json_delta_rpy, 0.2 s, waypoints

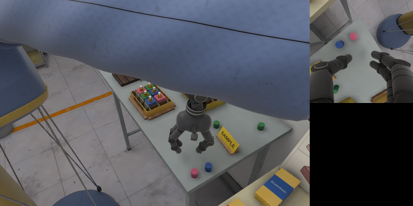R 452 -443 90, -5 8 -100, -57 82 9, 50, tips 0 -37 177, 15 35 178, -15 35 178. Base. Camera 39 -762 748, 50 58 -65, 71 -70 -8

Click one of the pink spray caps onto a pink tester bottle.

{"arm": {"position": {"x": -28.7, "y": -55.7, "z": -8.6}, "rotation": {"roll": -1.4, "pitch": -0.9, "yaw": -5.7}, "thumb": {"thumb_x": 0.0, "thumb_y": 0.2, "thumb_z": 0.0}, "index": {"index_x": 0.0, "index_y": 0.2, "index_z": 0.0}, "middle": {"middle_x": 0.0, "middle_y": -0.2, "middle_z": 0.0}}, "base": {"forward": 0.1, "left": 0.1, "turn_left": 0.0}}
